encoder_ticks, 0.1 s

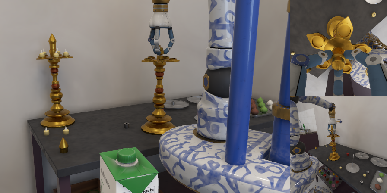R joints 38 1 16 100 0 79 166, 397 -137 330, 0 0 -100, -99 15 0, 25, tips 0 -22 146, 18 9 145, -18 9 145. Torso joints 449. Base. Camera -339 850 443, 62 -75 -24, -77 -64 0
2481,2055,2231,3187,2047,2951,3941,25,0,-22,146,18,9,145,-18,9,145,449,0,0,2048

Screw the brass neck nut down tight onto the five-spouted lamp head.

2480,2053,2231,3190,2047,2951,3899,24,0,-23,145,18,9,145,-18,9,145,449,0,0,2048
